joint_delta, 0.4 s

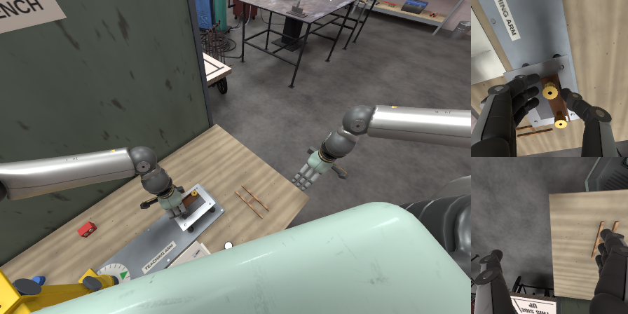R joints 101 83 -126 125 -64 -22 8, 376 -422 215, 15 -8 -99, -48 87 -14, 126, tips 0 -86 138, 23 85 140, 0 85 140, -23 84 140. L joints 77 33 -110 109 -67 -18 -9, 411 139 140, 0 -1 -100, 99 12 -1, 35, tips 0 27 145, 23 -25 147, 0 -25 146, -23 -24 146. Torso joints 933. Base. Camera 123 -22 836, 54 -16 -83, -28 -96 0

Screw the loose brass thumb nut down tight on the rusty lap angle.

R501500500500499500500500t500500500i500500500m500500500r500501500 L461510553495463479968496t500497500i500503500m500503500r500502500 B500500500
